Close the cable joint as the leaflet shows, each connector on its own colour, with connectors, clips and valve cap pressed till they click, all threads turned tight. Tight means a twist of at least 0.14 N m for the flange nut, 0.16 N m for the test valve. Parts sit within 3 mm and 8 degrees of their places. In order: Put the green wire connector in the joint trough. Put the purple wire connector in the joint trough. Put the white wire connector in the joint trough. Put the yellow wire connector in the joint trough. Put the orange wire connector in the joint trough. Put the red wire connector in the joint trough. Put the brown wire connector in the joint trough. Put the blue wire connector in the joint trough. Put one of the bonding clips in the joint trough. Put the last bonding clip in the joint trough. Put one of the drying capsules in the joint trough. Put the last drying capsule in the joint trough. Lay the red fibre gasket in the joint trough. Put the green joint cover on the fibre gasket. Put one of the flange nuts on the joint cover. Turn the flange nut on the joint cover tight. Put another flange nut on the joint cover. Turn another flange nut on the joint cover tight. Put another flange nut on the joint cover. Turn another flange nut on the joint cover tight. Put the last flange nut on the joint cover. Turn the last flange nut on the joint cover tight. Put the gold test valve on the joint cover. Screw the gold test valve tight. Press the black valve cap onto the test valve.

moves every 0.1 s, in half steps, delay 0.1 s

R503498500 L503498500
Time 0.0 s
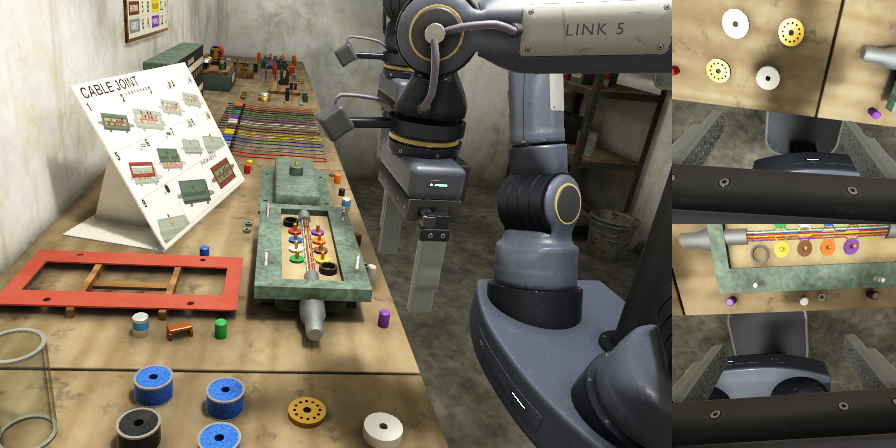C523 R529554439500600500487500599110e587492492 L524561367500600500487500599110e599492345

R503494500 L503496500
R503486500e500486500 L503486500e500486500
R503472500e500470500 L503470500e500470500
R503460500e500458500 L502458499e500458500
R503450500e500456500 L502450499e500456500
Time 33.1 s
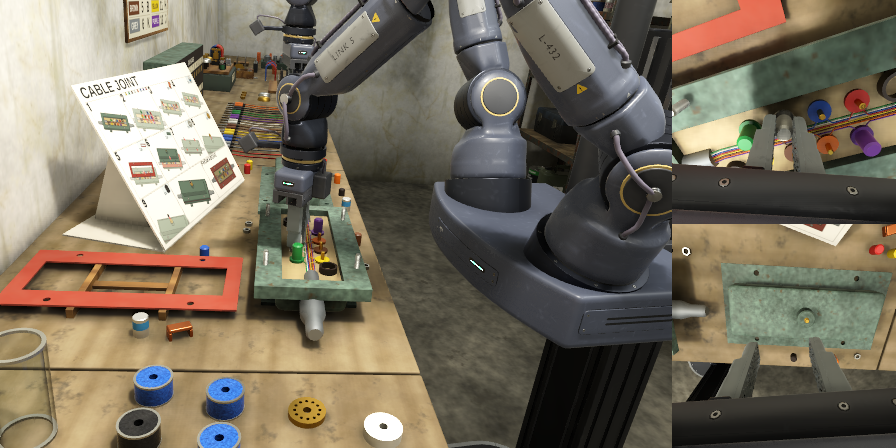C523 R487554541500600500478500597046e556460530 L496590445500600500530500595015e540479408

hold
L502520499
L502508499
L502502499
L502496499
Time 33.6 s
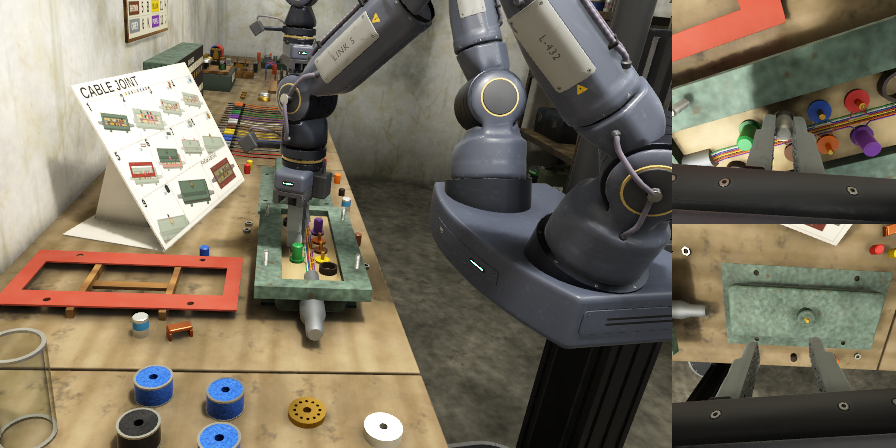C523 R487554542500600500478500597046e556460530 L496590445500600500530500595015e540479408

hold
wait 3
L502496499500500500510
L502496499500500500508
hold
hold
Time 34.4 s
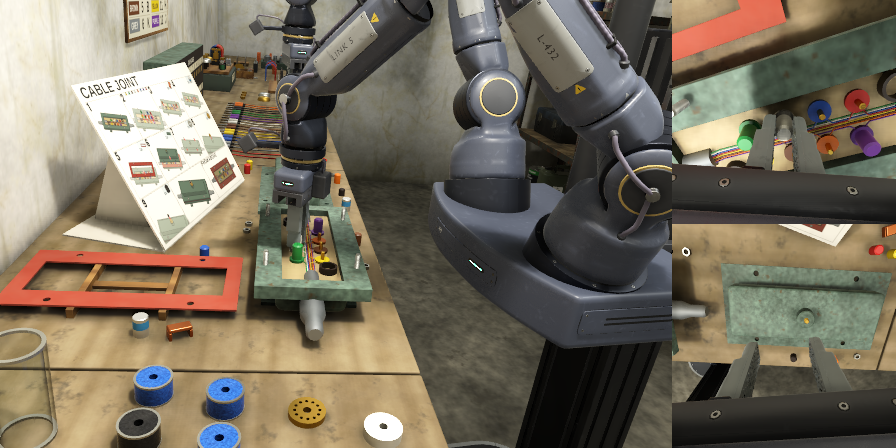C523 R487554542500600500478500597046e557460530 L496590445500600500530500595015e540479408

hold
L504498499
hold
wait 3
R495498510500498500500 L502484499
R488502523500492500480 L503466497
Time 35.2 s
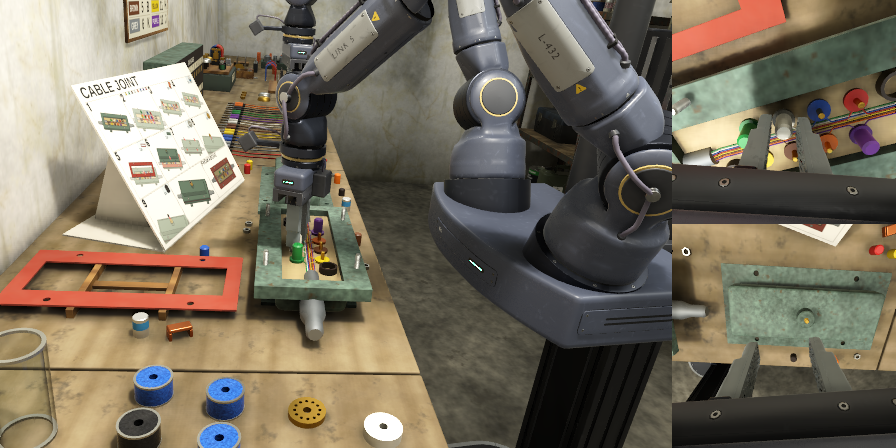C523 R487554542500600500478500597046e556460530 L496590445500600500530500595023e541479408

R477520544500486500500 L505450493e519480479
R467536557501480502500 L508446482500498500500
R459550569501476502500 L515450456500494500500
R457554573501476502500 L524456432500490500500
R459558575500476500500 L531460413500488500500
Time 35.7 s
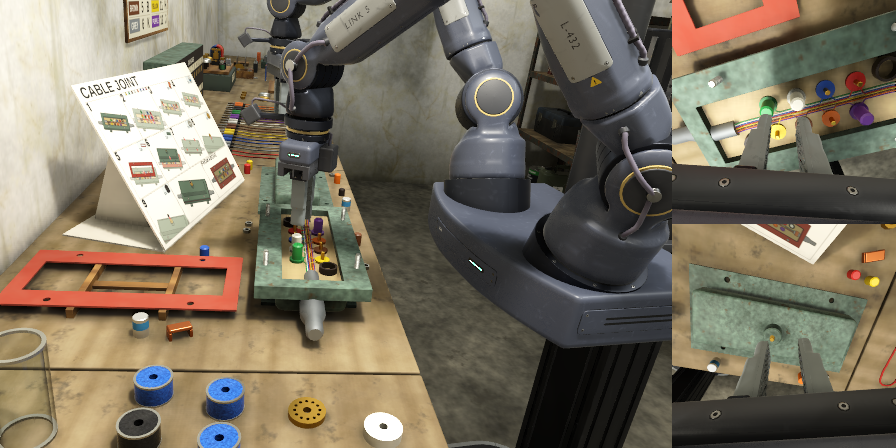C523 R478562556500600500462500593026e546465532 L498578439500600500527500596023e547473402

R456560575501476502500 L535462402500488500500
R457562573501476502500 L536466401500488500500
R458562570501476502500 L535468402500488500500
R459564572501476502500 L535470402499486498500
R462562564501478502500 L535472399499486498500
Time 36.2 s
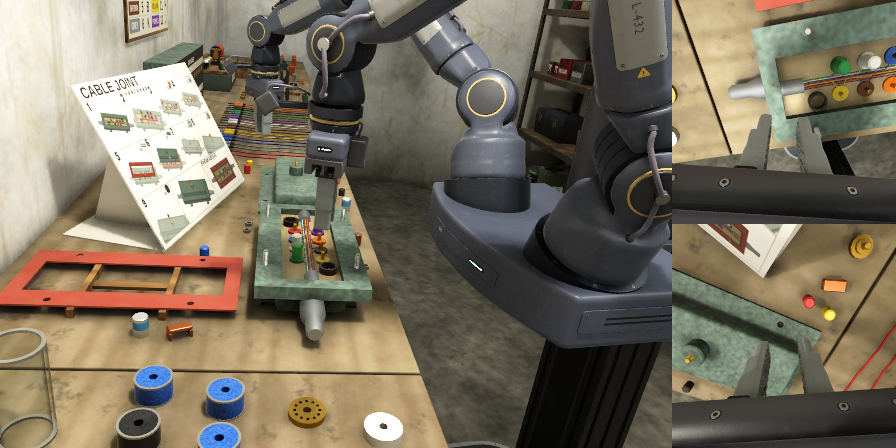C523 R466579576501600500443500582026e529481541 L506568414499600500516500599023e562464387

R478540539501486502500 L536474398500488500500
L538472397500488500500
L536474398500486500500
L535474396499486498500
L535476399499486498500
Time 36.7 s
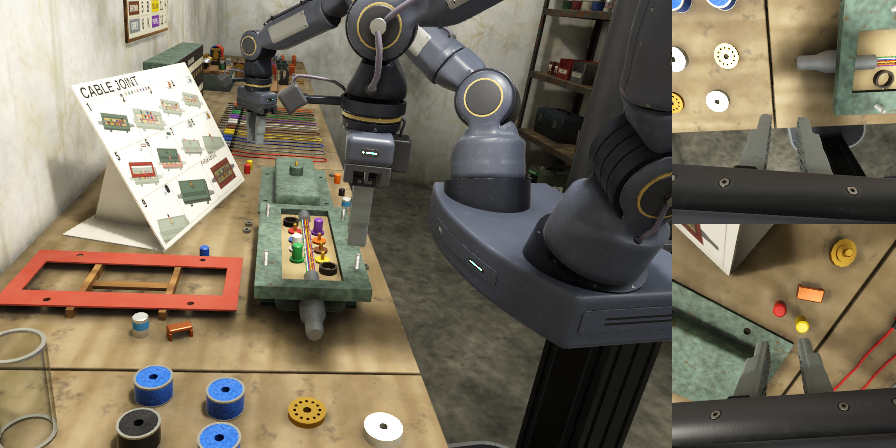C523 R462586583500600500436500577026e523492547 L515561388500600500504500600023e579460377

L535476399500488500500
L536478401500488500500
L535476396500486500500
L536478398499486498500
L536480398499486498500
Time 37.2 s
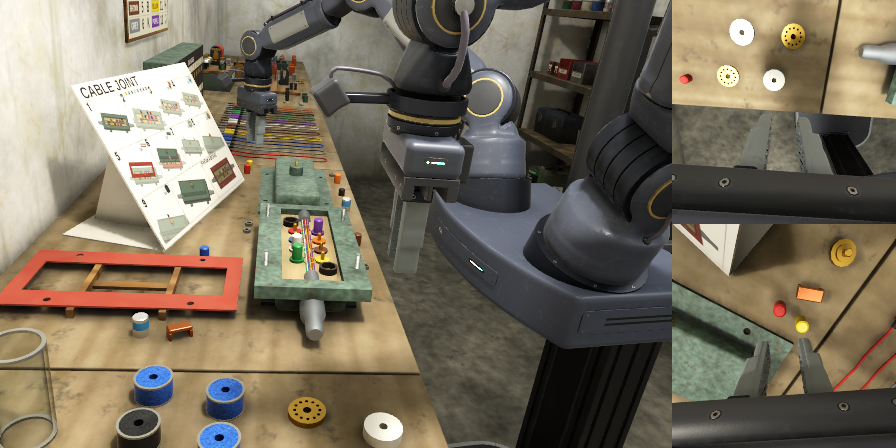C523 R462586583500600500436500577026e523492547 L524555361500600501492499600023e591459373

L537484395498486501500
L535486396498488501500
L533492409500490500500
L527500424500490500500
L521508445500492500500
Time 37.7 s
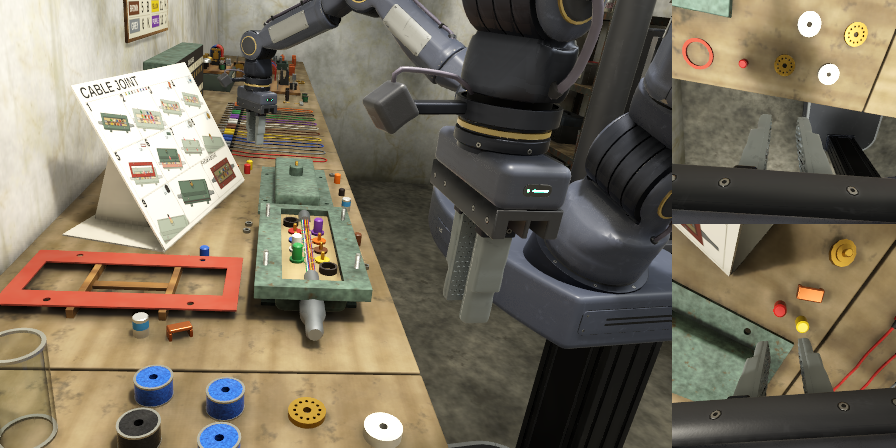C523 R462586583500600500436500577026e523492547 L532552336500600501481499598023e594459371

L512514468
L507510486499498498500
L503504495
hold
hold
hold
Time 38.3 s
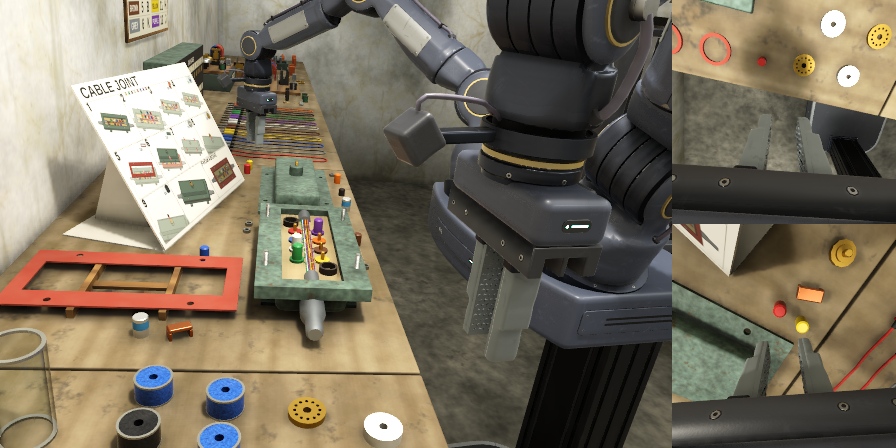C523 R462586583500600500436500577026e523492547 L535554329501600500478500598023e592460369

hold
R501498502
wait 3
R502500499
R500502497499498498500
R500510494e498512510
R500516494497496497500e503518519
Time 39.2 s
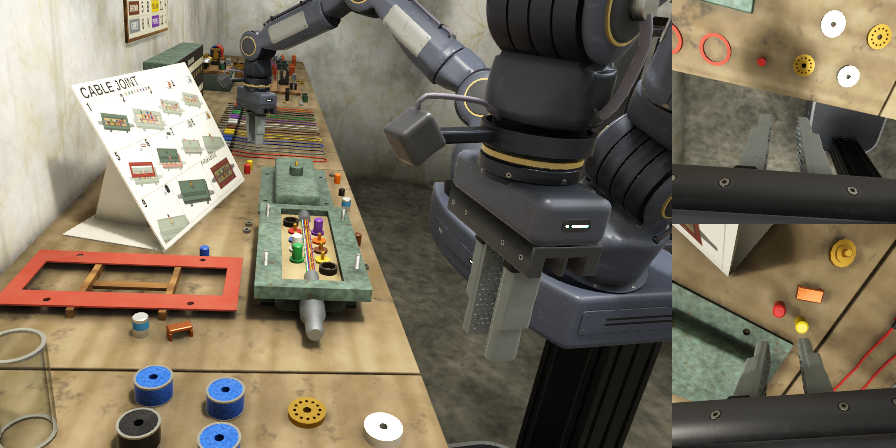C523 R462586583500600500436500577026e522493547 L535554329501600500478500598023e592460369

R502522493499494496500e504524526
R498526491499492496500e505530530
R496526493497492497500e506534534
R496522498499494498500e507538539
R495518507500496500500e514538538
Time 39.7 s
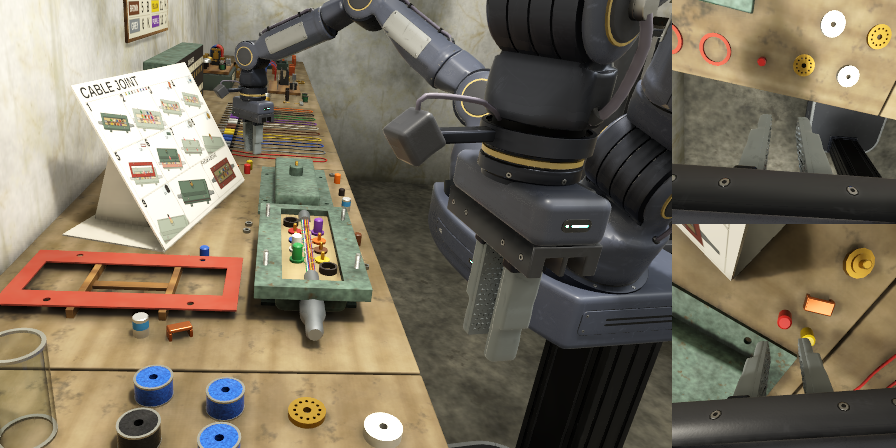C523 R461593581504600498432504573026e524499554 L534554329501600500478500598023e592460369

R496514511e516538537
R496508517501500504500e516536537
R496504520501502504500e517534533
R497500521502502506500e516528528
R497498518501502504500e515524521
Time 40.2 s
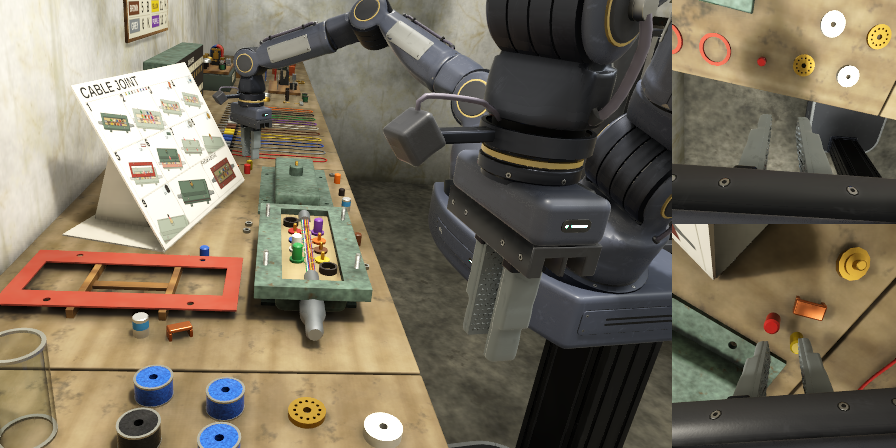C523 R459596584502600499431502572026e528509563 L535554330501600500478500598023e592460369

R499498514503502503500e510518515
R502498509501502502500
hold
hold
R502498499
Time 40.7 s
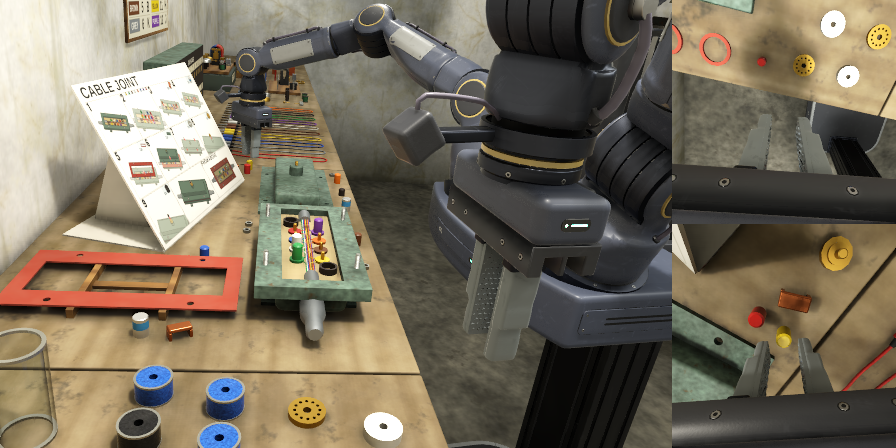C523 R459596588500600500432500573026e530512567 L534554330501600500478500598023e592460369

hold
R502500499
R500510497
R500520497
R502526499
R502524499
R502520499
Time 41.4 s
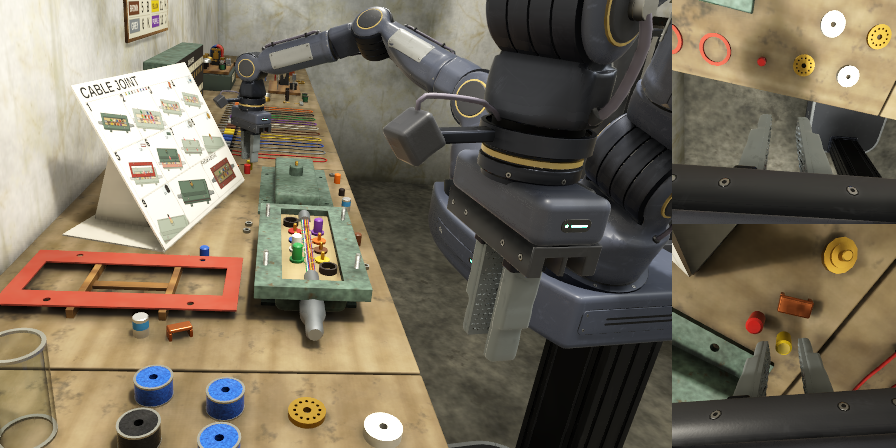C523 R459600587500600500432500573026e529514567 L534554330501600500478500598023e592460369

R502514499
hold
hold
R503498500500500500481
hold
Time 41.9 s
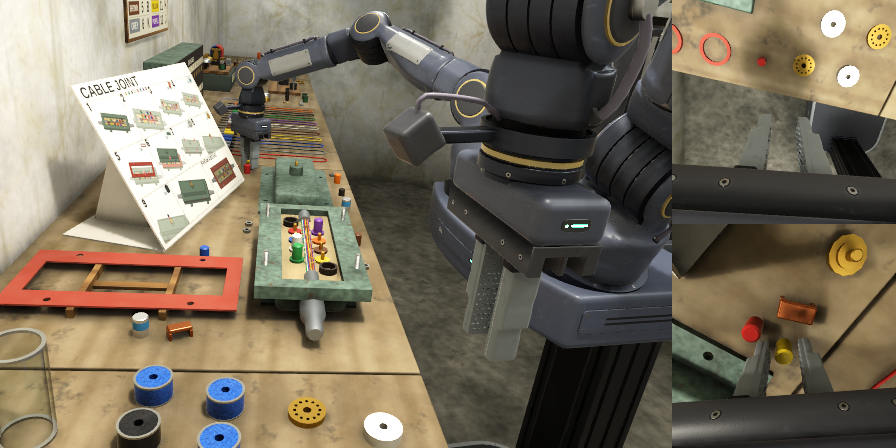C523 R459603587500600500432500573026e529516567 L534554330501600500478500598023e592460369

hold
hold
hold
hold
R502480499
R503462495
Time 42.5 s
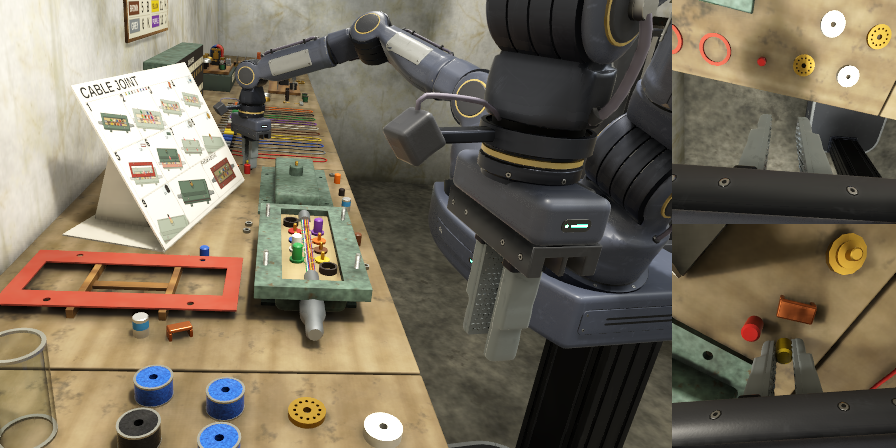C523 R459603587500600500432500573015e529516567 L534554330501600500478500598023e592460369

R509448479501498502500
R515448459500496500500
R524452432500492500500
R530460409500488500500e529440491
R535468396500486500500
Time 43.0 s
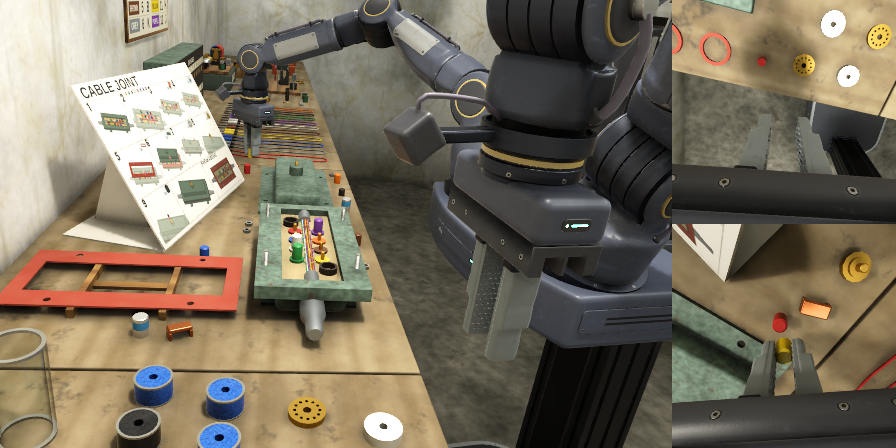C523 R461592579500600500430500571015e533504565 L535554330501600500478500598023e592460369

R535476394499486498500
R535482391499486498500
R535486394499486498500
R537488389498484501500
R537488389498484501500e505468478
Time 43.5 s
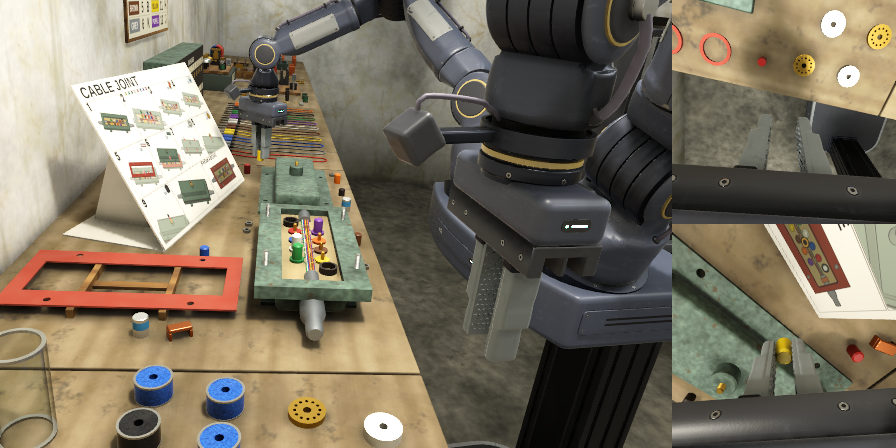C523 R470587552500600501421500561015e538490560 L534554329501600500478500598023e592460369

R537488389499486498500e499476477
R535490391499486498500e494480474
R535490391500486500500e488482471
R535490391500484500500
R537492392500484500500
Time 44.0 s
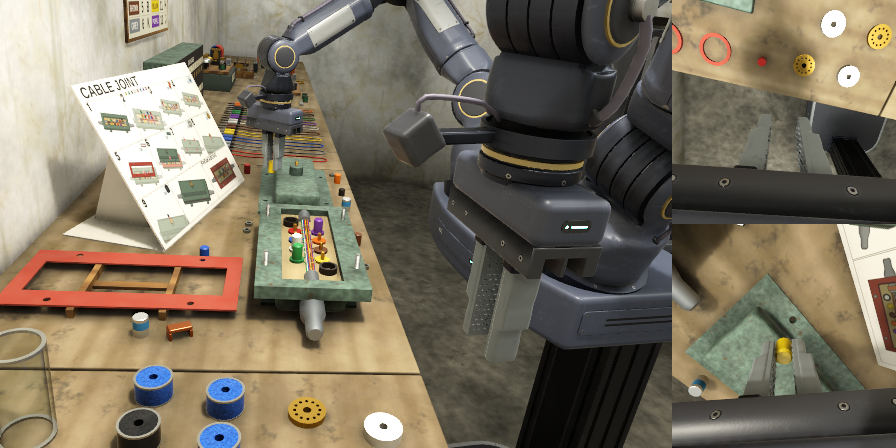C523 R479584523500600500414500550015e538483553 L534554329501600500478500598023e592460369

R537494392499486498500
R537492392497486500500
R535492391497486500500e467502465 L501498502
R535492391500486500500e462506462
R535494391500486500500
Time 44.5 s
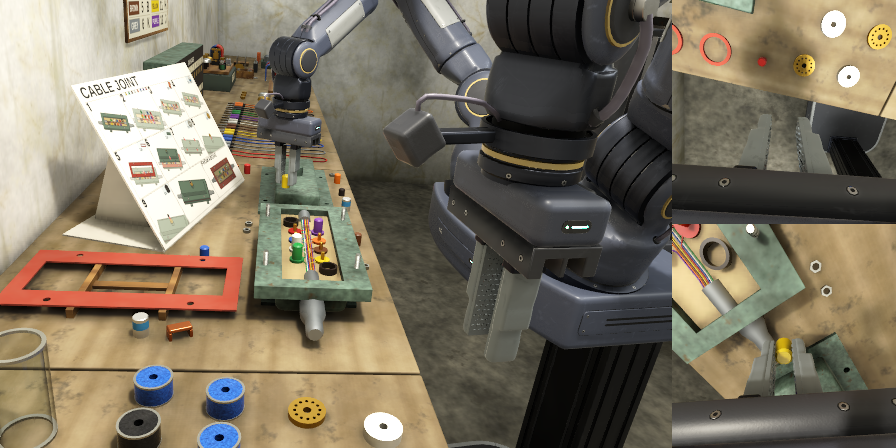C523 R488582494500600500408500538015e532481544 L535554329501600500478500598023e592460369

R537494392500486500500
R537496392500484500500
R537496389500484500500
R535498394497486500500e454520434
R537500392497486500500e456524427
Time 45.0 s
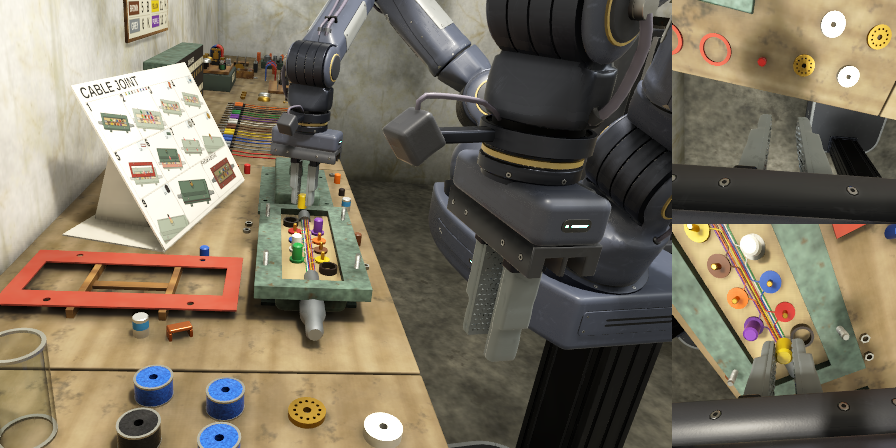C523 R497581465500600501403500525015e520482528 L534554329501600500478500598023e592460369

R534504395499486498500e461524420
R531508410500488500500e469522424
R526512425498490501500
R518518453498494501500
R509520479
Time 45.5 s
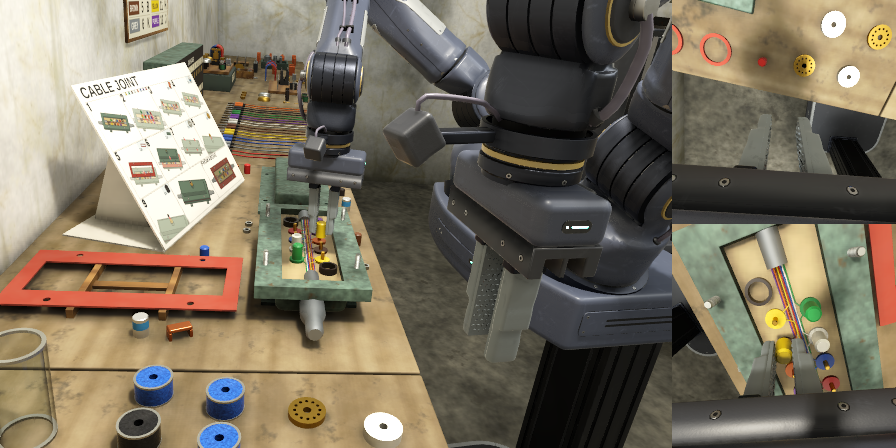C523 R506583440500600500401500514015e511488509 L534554329501600500478500598023e592460369

R503514495
R503504500500498500500
R501500502500498500500
hold
hold
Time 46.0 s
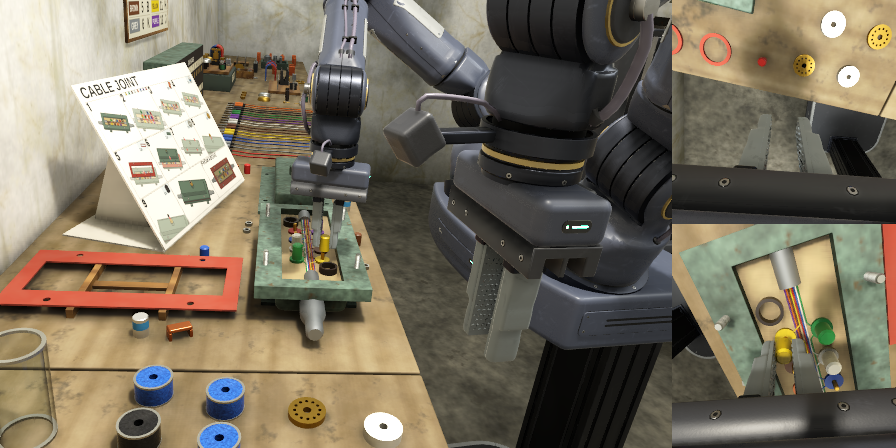C523 R507586437500600500401500512015e510490505 L534554329501600500478500598023e592460369

hold
R501498504
hold
R501498504
hold
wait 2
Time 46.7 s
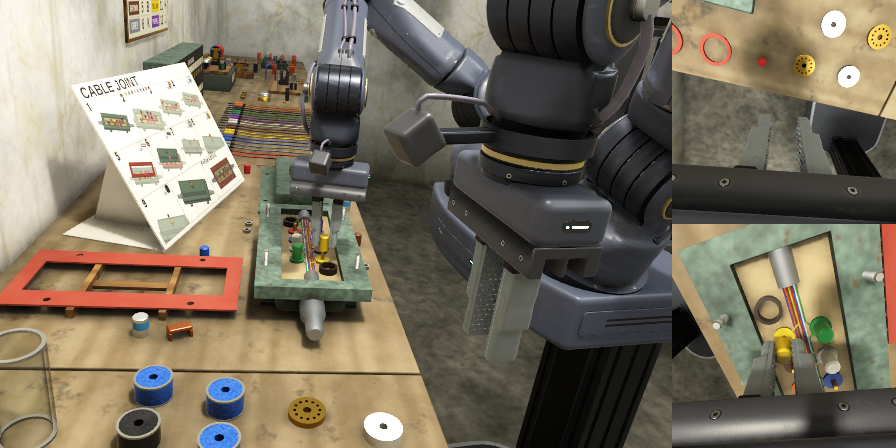C523 R507586437500600500401500512015e510490506 L534554329501600500478500598023e592460369

R501504502
R501506502
R501506502500488500500
R501504502500476500500
R501504502500470500500
R501502502500470500500
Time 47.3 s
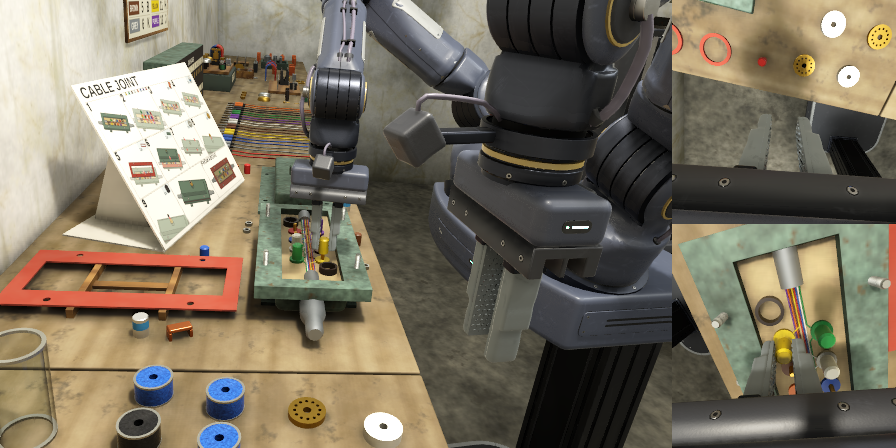C523 R507588437500600500400500504015e509491506 L534554329501600500478500598023e592460369

R501502502498468501500
R501502502498468501500
R501500502500480500500
Re494510502
hold
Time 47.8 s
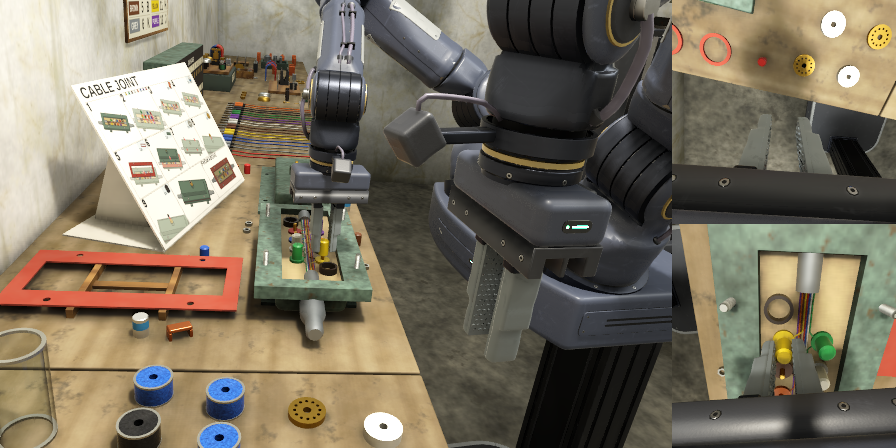C523 R506588437500600500402500478015e508493506 L534554329501600500478500598023e592460369

hold
R501508502
R501518502
R501524502
R501524502
